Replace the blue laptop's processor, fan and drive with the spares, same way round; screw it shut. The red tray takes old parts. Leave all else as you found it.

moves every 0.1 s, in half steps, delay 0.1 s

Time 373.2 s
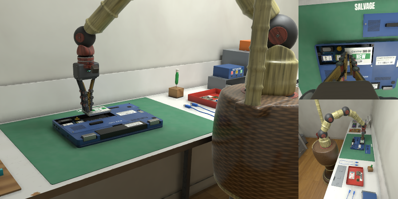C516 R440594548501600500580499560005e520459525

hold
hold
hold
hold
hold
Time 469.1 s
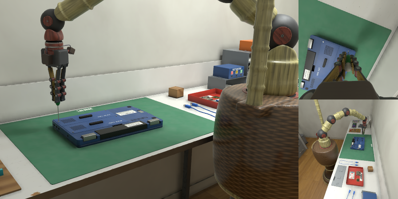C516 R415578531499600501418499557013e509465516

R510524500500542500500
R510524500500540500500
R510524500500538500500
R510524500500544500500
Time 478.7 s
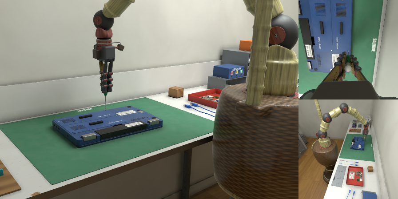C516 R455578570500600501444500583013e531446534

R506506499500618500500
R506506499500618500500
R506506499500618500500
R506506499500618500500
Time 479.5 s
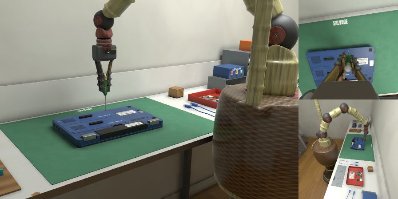C516 R455578570500600500588500547013e532446535

R506506499500618500500
R506506499500618500500
R506506499500620500500
R506506499500620500500
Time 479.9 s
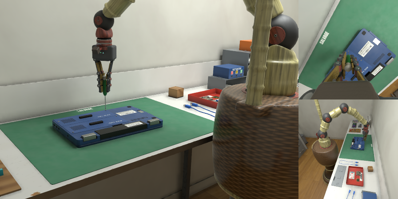C516 R455578570500600500594500466013e532446535

R506506499500618500500
R506506499500618500500
R506506499500618500500
R506506499500618500500
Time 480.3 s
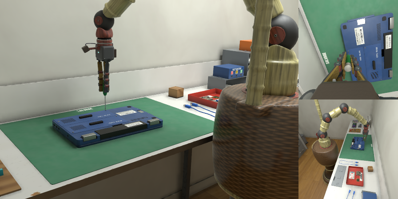C516 R455578570500600500537500407013e532446535

R506504499500612500500
R506498499500572500500
R504492499500522500500
R504492499500458500500
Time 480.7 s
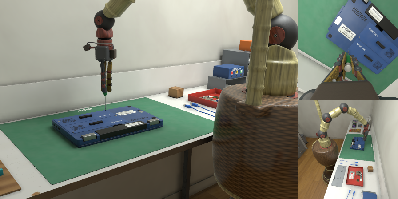C516 R455578570500600500476500403013e532446535

R502492500500410500500
R504494499500384500500
R502494500500380500500
R502496500498380500500
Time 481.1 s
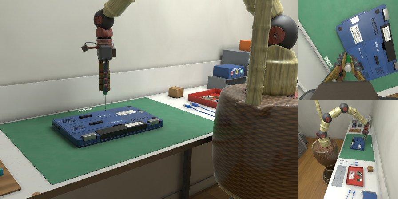C516 R455578570500600500539500408013e532446535

R502496500498380500500
R502498500498380500500
R504496499500380500500
R504496499500380500500
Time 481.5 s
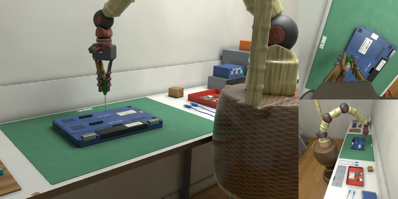C516 R455578570500600499595500469013e532446535

R504496499500378500500
R501498498498378500500
R501496498498380500500
R502496500500380500500
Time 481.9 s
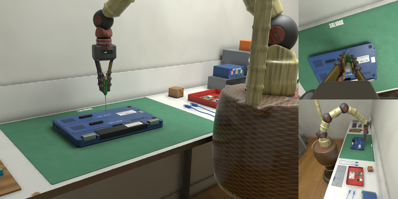C516 R455578570501600500585500553013e532446535

R504496499500380500500
R504498499500378500500
R504496499498378500500
R504496499498380500500
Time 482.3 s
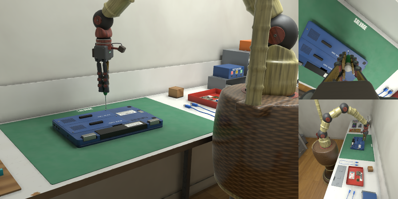C516 R455578570501600500514500599013e532446534

R504496499499380502500
R504496499500380502500
R504496501500380500500
R504496499500378500500
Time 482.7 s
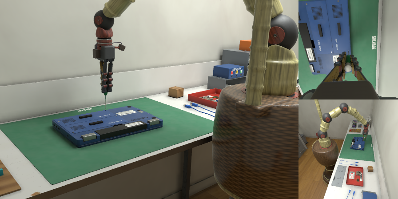C516 R455578570500600500434500575013e532446534

R502498500500386500500
R504502499500428500500
R506506499500472500500
hold
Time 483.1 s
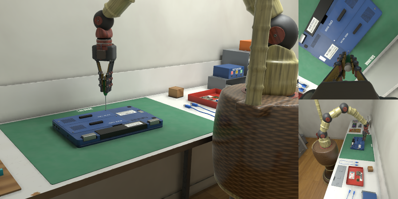C516 R455578570500600500402500520013e532446534

hold
hold
R504506499500548500500
R504506499500598500500
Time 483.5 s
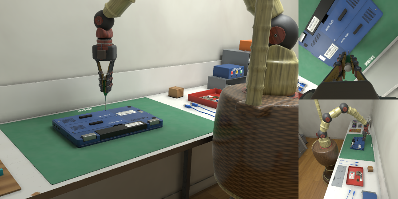C516 R455578570500600501402500519013e532446534

R504506499500622500500
R504506499500622500500
R504506499500622500500
R506506499500624500500
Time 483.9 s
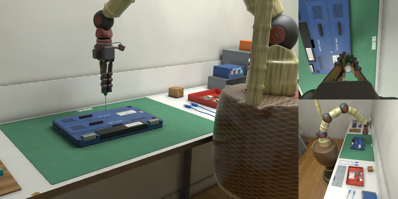C516 R455578570500600500450500587013e531446534

R506506499500624500500
R506506499502624500500
R506506499502624500500
R506506501500624500500
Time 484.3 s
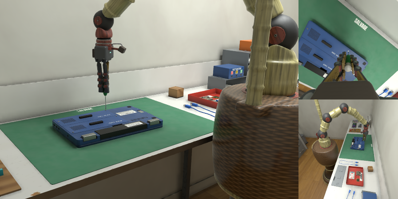C516 R455578570500600500535500594013e531446534

R506506501500624500500
R506506501500624500500
R506506499502622500500
R506506499500622500500
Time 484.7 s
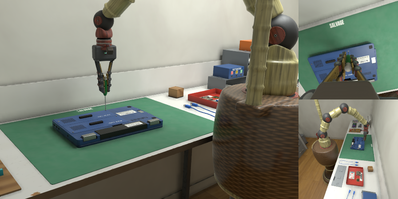C516 R455578570500600500594500534013e532447535

R506506499500624500500
R508506498500624500500
R508506498500624500500
R508506498500624498500
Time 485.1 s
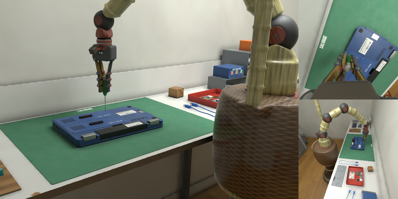C516 R455578570499600500587501451013e532446535

R506506499500624498500
R508506498500624498500
R507506496500624500500
R507504496500616500500
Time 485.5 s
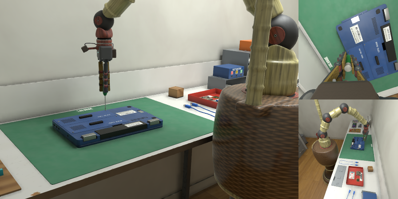C516 R455578570500600500518500402013e532446535

R505498497500576500500
R504492499500524498500
R502492500498458500500
R502492500498410500500
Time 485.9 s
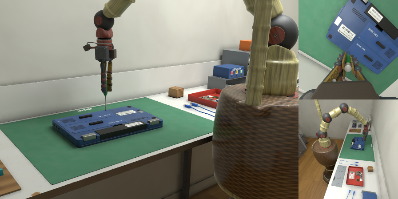C516 R455578570500600500480500402013e532446534

R504494499500386500500
R502494500500380500500
R502496500498378500500
R502496500498378500500
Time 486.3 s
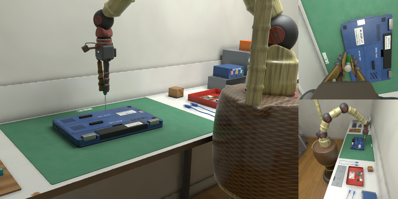C516 R455578570500600500557500418013e532446534

R502496500498380500500
R502496500500380502500
R504498499500380502500
R504498499500378500500
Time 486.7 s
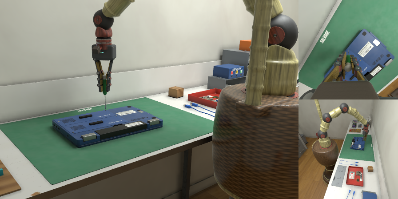C516 R455578570500600500598500480013e532446535

R504496499500378500500
R502496500498380500500
R504496499498380500500
R502496500500380500500
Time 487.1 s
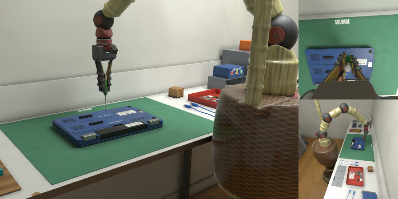C516 R455578570500600500572500570013e532446534

R504496499500380500500
R504496499500378500500
R504496499500378500500
R504496499500380500500
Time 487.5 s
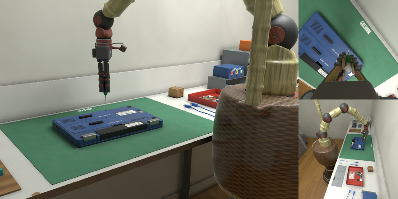C516 R455578570500600500493500600013e532446534

R504496499500380500500
R502496500498378500500
R502496500498378500500
R504498501499388502500
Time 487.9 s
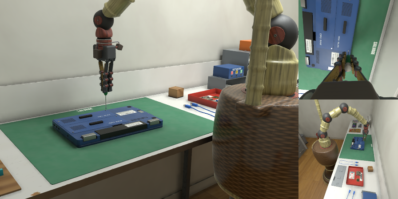C516 R455578570501600500419500559013e532446534

R506502499500428502500
R506506499
hold
R504504499500500500500
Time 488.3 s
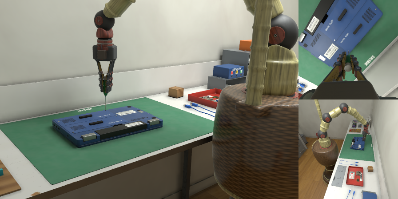C516 R455578570499600501402499520013e532446534

hold
hold
R504506499500550500500
R504506499500598500500
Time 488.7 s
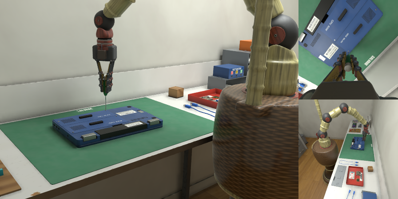C516 R455578570500600500402500522013e532446534

R504506499500620500500
R504506499500622500500
R504506499500624500500
R504506499500624500500
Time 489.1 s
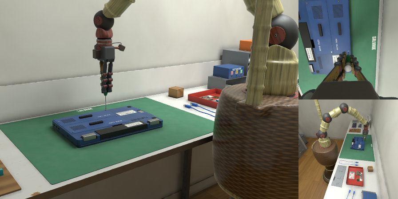C516 R455578570500600500451500587013e532446534

R506506499500624500500
R506506499502624500500
R506506499502624500500
R506506499500622500500
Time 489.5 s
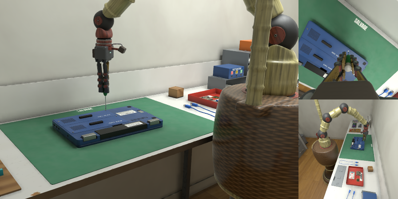C516 R455578570500600500535500594013e532446534

R506506501500622500500
R506506501500624500500
R506506499500624498500
R506506499500624498500
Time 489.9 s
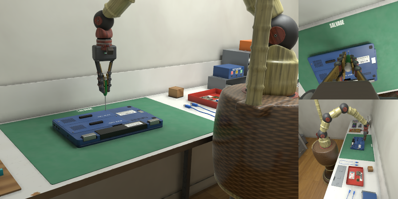C516 R455578570500600500594500534013e532447535

R508506498500624500500
R508506498500624500500
R508506498500624500500
R506506499500624498500
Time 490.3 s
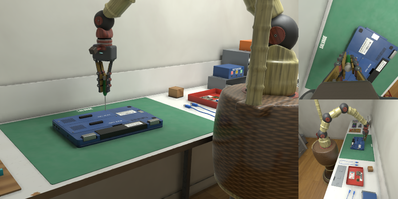C516 R455578570499600500587500450013e532446535

R506506499500624498500
R507506496500622500500
R507506496500622500500
R505504497500616500500
